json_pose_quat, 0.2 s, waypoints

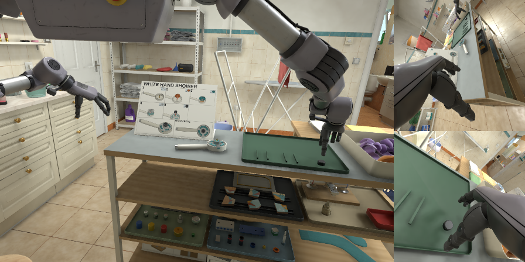R 346 -733 77, 0 0 -100, 90 -43 0, 96, tips 15 -12 123, 26 105 125, 5 104 125, -11 40 66, -27 37 60. L 379 220 182, 32 -2 -95, -23 97 -10, 96, tips 15 12 123, 26 -105 124, 5 -106 125, -16 -106 122, -40 -102 103. Base. Camera -590 -206 459, 94 0 -33, 1 -100 3
{"right": {"position": [0.346, -0.733, 0.077], "rotation": [0.001, 0.845, 0.535, 0.000], "gripper": 0.096, "thumb": [0.015, -0.012, 0.123], "index": [0.026, 0.105, 0.125], "middle": [0.005, 0.104, 0.125], "ring": [-0.011, 0.040, 0.066], "little": [-0.027, 0.037, 0.060]}, "left": {"position": [0.379, 0.220, 0.182], "rotation": [0.161, -0.123, 0.979, -0.030], "gripper": 0.096, "thumb": [0.015, 0.012, 0.123], "index": [0.026, -0.105, 0.124], "middle": [0.005, -0.106, 0.125], "ring": [-0.016, -0.106, 0.122], "little": [-0.040, -0.102, 0.103]}, "base": [0.000, 0.000, 0.000]}

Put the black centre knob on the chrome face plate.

{"right": {"position": [0.346, -0.734, 0.074], "gripper": 0.084, "thumb": [0.015, -0.004, 0.124], "index": [0.025, 0.095, 0.126], "middle": [0.005, 0.092, 0.125]}}
